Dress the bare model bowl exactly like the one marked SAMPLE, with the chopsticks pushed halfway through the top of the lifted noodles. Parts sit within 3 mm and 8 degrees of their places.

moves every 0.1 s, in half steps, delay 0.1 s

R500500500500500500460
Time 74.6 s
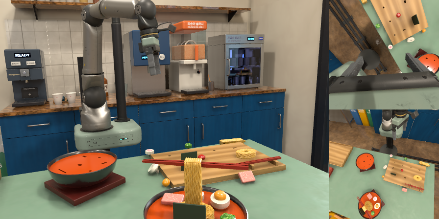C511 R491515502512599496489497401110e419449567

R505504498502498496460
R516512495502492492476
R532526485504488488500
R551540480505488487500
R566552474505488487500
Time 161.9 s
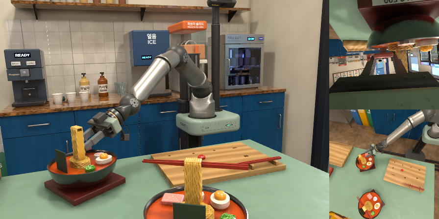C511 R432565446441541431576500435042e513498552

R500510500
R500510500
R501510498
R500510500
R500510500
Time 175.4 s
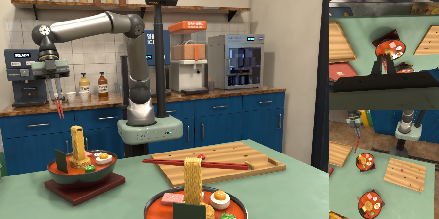C511 R408532467525590465589493545011e467465543

R436546518486466497500
R455546508486468497500e443532470
R475542496486472497500e458530473
R501534485488478498500e476522481
R517524477490484497500
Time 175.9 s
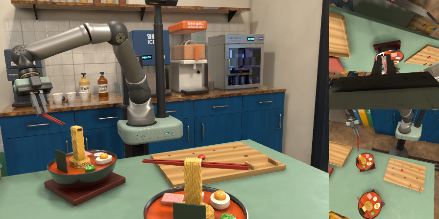C511 R395544470539584463571498570011e450472535

R525514475
R523506478
R515500488499500502500
hold
hold
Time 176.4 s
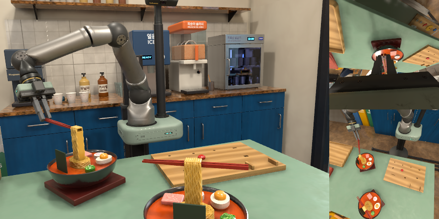C511 R400547464541583462567501574011e450474533

hold
R500500496501496498500
R502500492
R507500488501498498500
R514498487
R512500490
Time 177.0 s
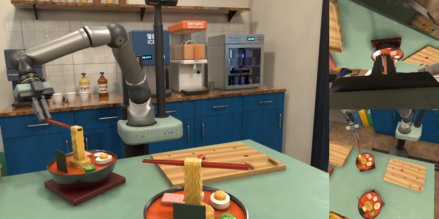C511 R401546463543582463566500575011e449475532

R507502495
hold
hold
hold
R501500498502500501509
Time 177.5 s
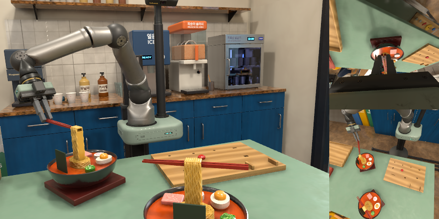C511 R403547461543582463566499575011e450475532

R505500496
R507500495500498500509
R508500493499500502509
R515500485
R524500481500500500500
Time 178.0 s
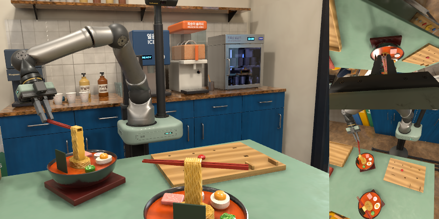C511 R404547460542583464566500575011e451475532

R527502478
R527502478
R525502477500500500509
R526500475
R526500475e516506490
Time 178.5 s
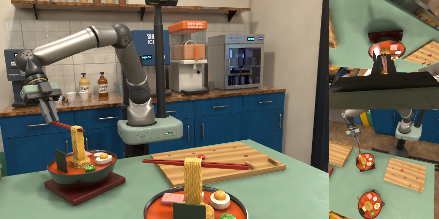C511 R412547454542583464566499575011e454476531

R526500480e516506490
R526500480
R524500481
R521500482
R518500482
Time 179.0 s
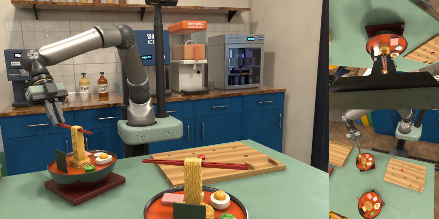C511 R419547448542583464566499575011e458477529

R516500486
R513500489
R508500493
R505500496
R504500497
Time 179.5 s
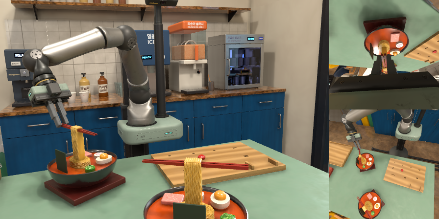C511 R422547444542583464566499575011e459478528

hold
hold
hold
R500500500500500500510
R500500500500500500506
hold
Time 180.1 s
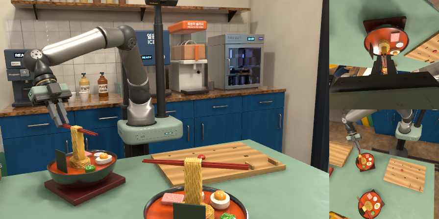C511 R422547444542583464566499575011e460478528

hold
hold
hold
R491484509
R484468514
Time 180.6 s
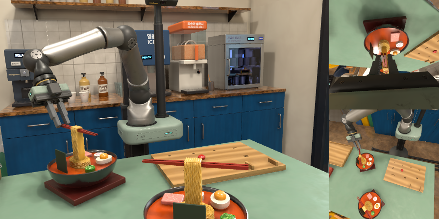C511 R422547444542583464566499576017e460478528

R490466506507500508500
R505476494516500517500
R526486480521500525500
R536490469522500527500e543528473
R545496461523500525500e541540465
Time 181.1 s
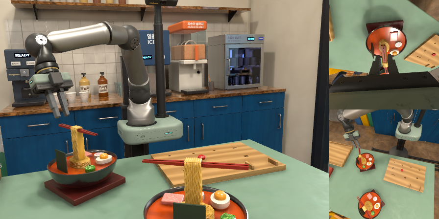C511 R424540443530592474566500575017e463478528

R548500460523500525500
R543502461521500525500
R537506468519500524518
R527512478517500520500
R519516485514500516500
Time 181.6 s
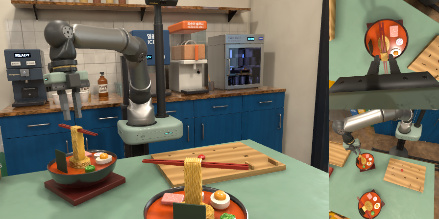C511 R435540433507600494566500575035e470490518

R509522491509500509500
R502528496504500505500
R500518500
hold
hold
